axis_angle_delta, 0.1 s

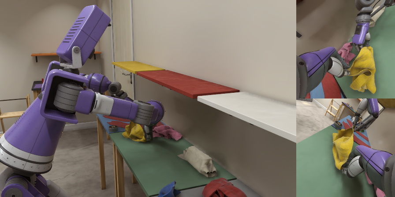R 502 196 20, 0 0 -100, 6 100 0, 0, tips 16 41 122, 21 56 124, 4 55 124, -13 52 121. L 466 345 104, 3 -1 -100, -91 42 -4, 0, tips 15 -37 125, 22 -50 125, 4 -47 126, -12 -47 122. Base. Camera 17 -1287 605, 31 93 -22, 95 -32 -2

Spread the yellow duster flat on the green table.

right position: -0.3 -1.1 1.9; rotation: -0.01 -0.09 -1.00 4.8; thumb: 0.0 0.2 -0.1; index: 0.0 -0.3 -0.1; middle: 0.0 0.0 0.0; ring: 0.0 0.0 0.0
left position: 0.0 -0.2 0.3; rotation: -0.45 -0.89 0.02 0.9; gripper: 0.0; thumb: 0.1 -1.4 -0.5; index: -0.1 0.7 -0.3; middle: 0.0 0.3 -0.2; ring: 0.0 0.0 0.0
base: 0.0 0.0 0.0
